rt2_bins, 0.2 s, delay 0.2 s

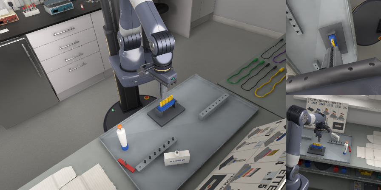R 476 -21 140, 0 0 -100, -97 -26 0, 6. Base. Camera 990 -292 669, -69 25 -68, 41 91 -8

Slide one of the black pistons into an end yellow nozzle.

0 129 124 123 128 128 128 255 128 128 128
